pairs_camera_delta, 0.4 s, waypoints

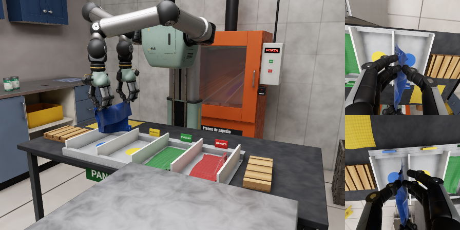R -220 -77 1291, -1 97 25, 90 12 -43, 0, tips 0 -10 144, 23 18 147, 0 6 144, -23 18 147. L -307 -39 1137, -3 97 26, -89 -14 42, 0, tips 0 8 144, 23 -18 147, 0 -10 144, -23 -18 147. Base. Camera 460, 1 -97 -25

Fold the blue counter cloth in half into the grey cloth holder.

R: position x=+6 y=+26 z=+16 thumb thumb_x=+0 thumb_y=+13 thumb_z=-7 index index_x=+0 index_y=+0 index_z=+0 middle middle_x=+0 middle_y=-17 middle_z=-9 ring ring_x=+0 ring_y=-1 ring_z=+0 | L: position x=+2 y=+25 z=+17 rotation rx=+0.5 ry=-0.3 rz=+1.0 thumb thumb_x=+0 thumb_y=-13 thumb_z=-7 index index_x=+0 index_y=+0 index_z=+0 middle middle_x=+0 middle_y=+18 middle_z=-9 ring ring_x=+0 ring_y=-1 ring_z=+0 | base forward=+0 left=+0 turn_left=+0.0
